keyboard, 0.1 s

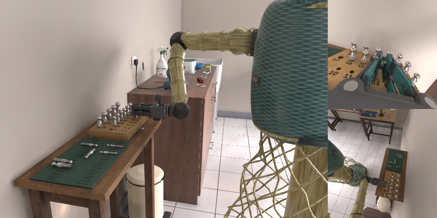R -142 414 1265, -97 4 24, 24 0 97, 12. Camera 510, 0 31 95, 100 0 0

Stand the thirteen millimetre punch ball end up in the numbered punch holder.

> f8 x12
